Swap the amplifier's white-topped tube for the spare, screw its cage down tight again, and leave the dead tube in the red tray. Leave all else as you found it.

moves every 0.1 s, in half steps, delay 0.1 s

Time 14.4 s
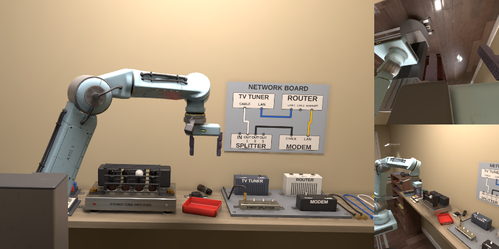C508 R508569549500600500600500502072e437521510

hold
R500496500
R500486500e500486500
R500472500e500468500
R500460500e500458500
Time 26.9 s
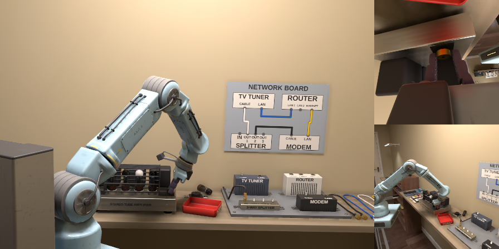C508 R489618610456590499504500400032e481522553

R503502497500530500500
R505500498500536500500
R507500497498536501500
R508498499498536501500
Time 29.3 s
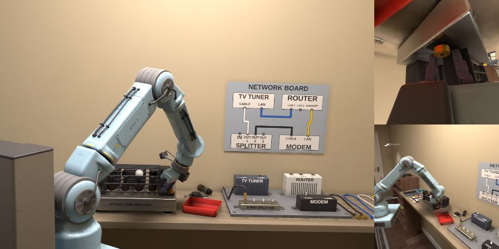C508 R487618612462590522450500413028e476516550

R557500470
R542500466
R507500481
R462498508
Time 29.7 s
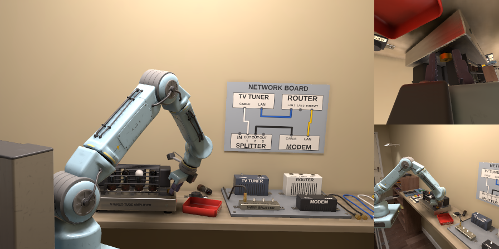C508 R495618608461590522450500413028e480516548

R441500529
R455500531
R491500519
R537500494
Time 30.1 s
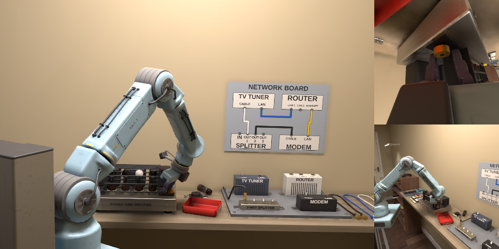C508 R487618612462590522450500413028e476515550

R557500470
R542498466
R507500481
R464500508
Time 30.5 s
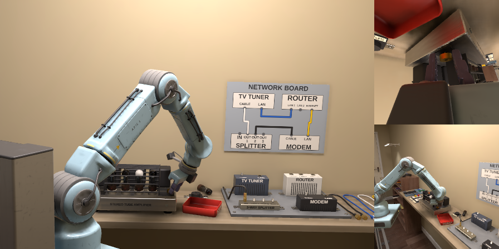C508 R495618608461590522450500413028e480516548

R443500528
R455500531
R489500520
R537500494
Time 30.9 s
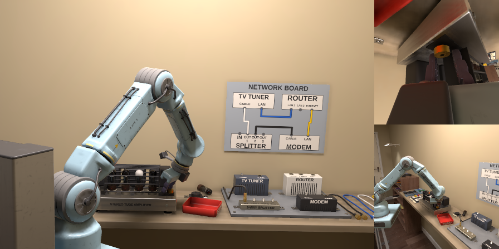C508 R487618612462590522450500413028e476515550

R558500469
R542498466
R507500481
R464500508
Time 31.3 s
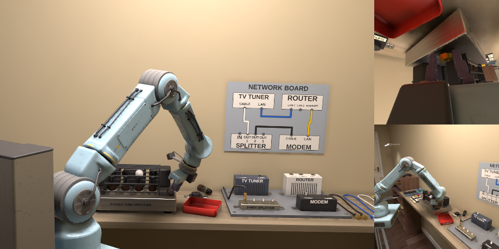C508 R495618608461590522450500413028e480516548

R443500528
R455500531
R490500518
R537500494
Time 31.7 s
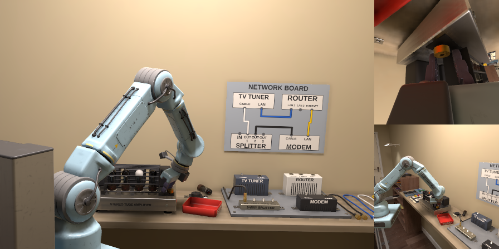C508 R487617612462590522450500413028e475515550

R558500474
R548500474
hold
hold
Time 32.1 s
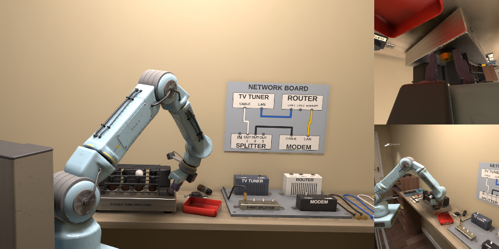C508 R495617608461590522450499413029e479517549

hold
R496500491
R486500489
R461498507
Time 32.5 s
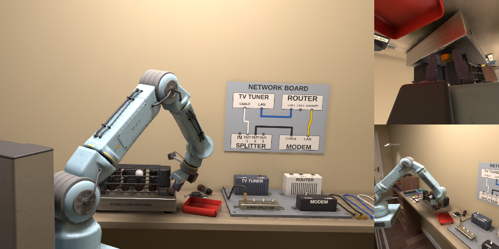C508 R495618608461590522450500413028e480516548

R443500530e477494513
R455500531
R493500519
R537500494
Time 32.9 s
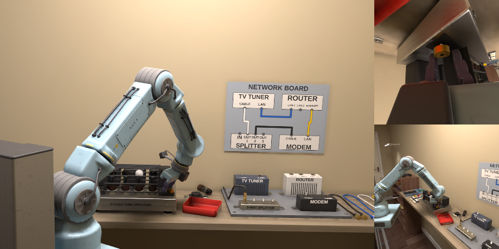C508 R487617612462590522450500413028e476515550

R557500472
R542500466
R507500481
R462498508
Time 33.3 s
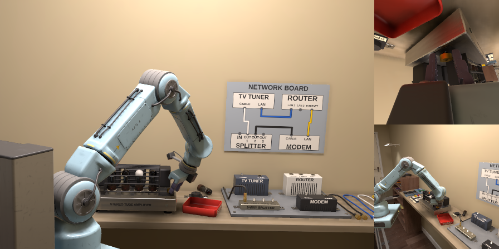C508 R495618608461590522450499413028e480516548

R443500528
R455500531
R491500519
R539500493
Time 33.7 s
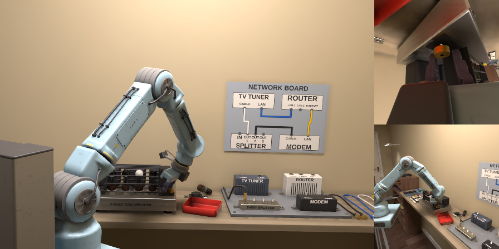C508 R487617612462590522450500413028e476515550

R558500469
R542498466
R507500481
R462500508
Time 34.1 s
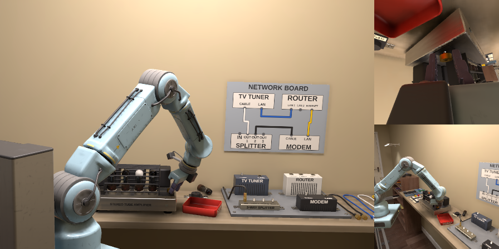C508 R495617608461590522450500413028e480516548

R443500528
R455500531
R491500519
R537500494
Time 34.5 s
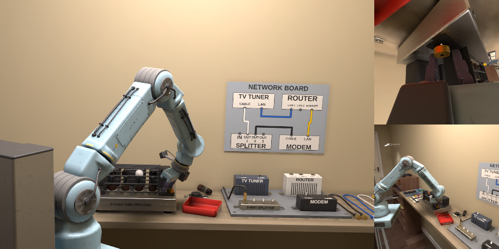C508 R487617612462590522450500413028e476515550

R558500469
R543500465
R506500480
R462498508
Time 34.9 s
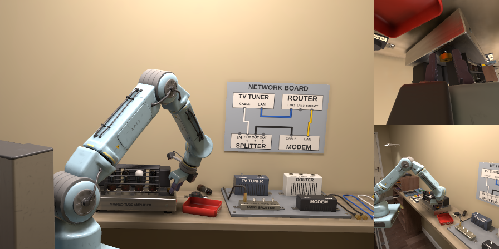C508 R495617608461590522450500413028e480516548

R443500530
R454502530
R493500519
R539500493
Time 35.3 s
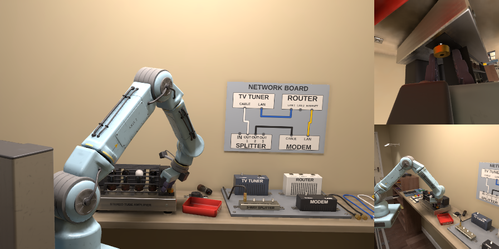C508 R487617612462590522450500413028e475515550

R559500471
R541500468
R503500481
R461500507
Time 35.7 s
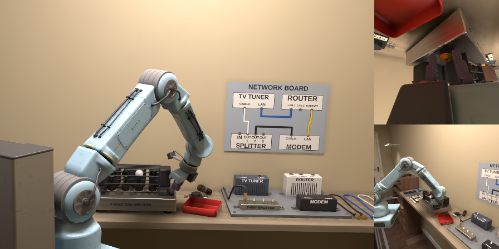C508 R495617608461590522450499413028e479516548

R443500528e477494513
R455502531
R494498516
R539500493
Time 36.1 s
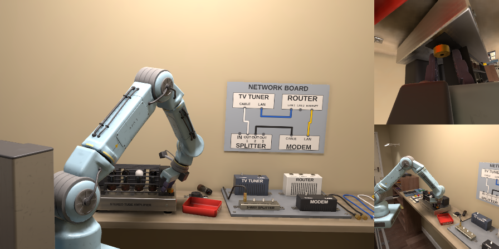C508 R487617612462590522450500413028e476515550

R554500473
R524500480
R484500498500500500470
R474500505
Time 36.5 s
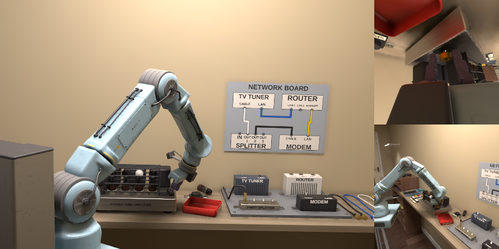C508 R494617609461590522450500413028e479516548

hold
hold
hold
hold
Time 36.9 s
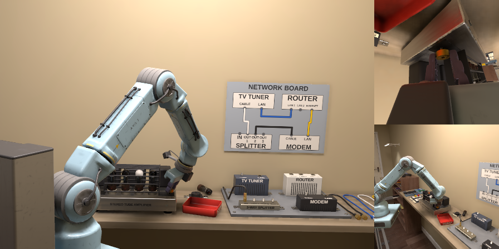C508 R491617609461590522450499413023e478515549

R500500500500498500500
R498498501500488500500
R497498499500476500500
R496496500500466500500
